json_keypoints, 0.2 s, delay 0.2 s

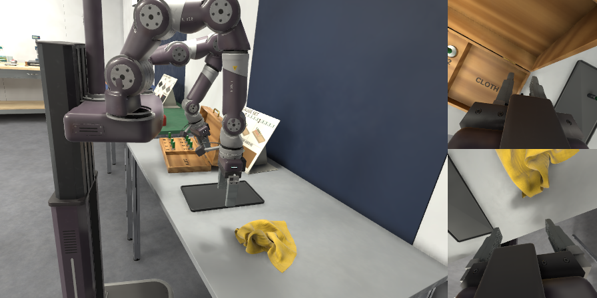R 338 -267 152, -1 0 -100, 1 -100 0, 94. L 360 236 117, 39 17 -91, 40 -92 0, 36. Base. Camera 128 -992 562, 24 91 -34, 97 -22 9
{"right": {"points": [338.7, -267.8, 272.1, 337.5, -210.5, 152.3, 338.5, -324.5, 152.0]}, "left": {"points": [313.5, 215.5, 225.6, 370.8, 210.3, 116.7, 348.7, 261.6, 116.9]}, "base": [0.0, 0.0, 0.000]}

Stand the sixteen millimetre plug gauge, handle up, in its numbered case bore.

{"right": {"points": [338.6, -267.9, 272.1, 337.4, -210.5, 152.3, 338.4, -324.5, 151.9]}, "left": {"points": [341.4, 113.4, 222.6, 395.5, 91.9, 114.0, 388.3, 147.3, 113.8]}, "base": [0.1, 0.0, 0.000]}
